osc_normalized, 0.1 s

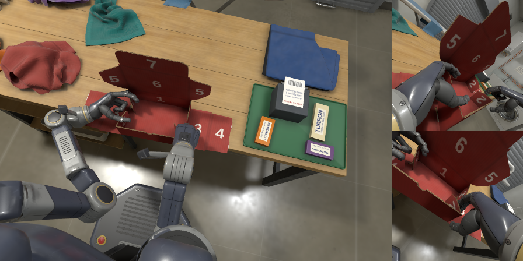R 384 -138 837, 8 0 -100, 99 9 8, 33, tips 15 24 124, 23 74 125, 6 69 125, -10 41 62, -21 39 55. L 443 59 856, -4 -99 -15, -100 5 -7, 60, tips 22 -10 124, 24 -85 125, 11 -85 125, -10 -41 65, -21 -40 58. Base. Camera 165 -201 1610, 33 3 -95, 23 -97 5

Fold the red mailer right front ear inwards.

[-0.005, -0.034, 0.000, 0.000, -0.001, 0.019, 0.06, 0.000, -0.009, 0.000, 0.000, 0.000, 0.000, -0.001, 0.011, -0.001, 0.000, 0.000, 0.000, 0.001, 0.003, 0.008, 0.000, 0.000, 0.000, 0.000, 0.000, 0.000, -0.27, 0.000, 0.000, 0.000, 0.000, 0.000, 0.000, 0.000, 0.000, 0.000, 0.000, 0.000, 0.000, 0.000, 0.000, 0.000, 0.000, 0.000, 0.000]
